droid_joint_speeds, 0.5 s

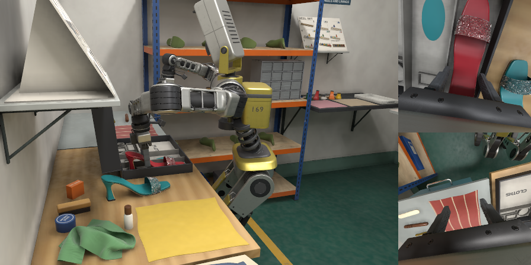R joints 98 83 -78 125 -80 101 -154, 336 -332 182, 9 3 -99, -30 95 1, 70. L joints 105 46 -115 117 -81 73 -96, 366 171 51, -10 -3 -99, -31 95 0, 66. Torso joints 341. Base. Camera 172 1336 531, -1 -95 -30, -100 0 2

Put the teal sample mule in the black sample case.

[0.00, 0.00, 0.00, 0.00, 0.00, 0.00, 0.00, 0.36, 0.17, 0.07, 0.12, 0.03, 0.18, 0.20, -0.03, 0.40, 0.000, 0.000, 0.000, 0.000]
